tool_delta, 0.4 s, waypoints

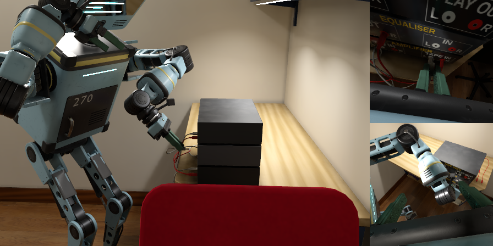R -236 104 1100, 66 63 40, 60 -12 -79, 110. L -23 440 1068, 68 73 -7, -9 -2 -100, 11. Base. Camera 551, 0 32 95, 100 1 0

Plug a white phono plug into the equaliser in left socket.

R500500500500500500500 L514502514500500500490 B500500500
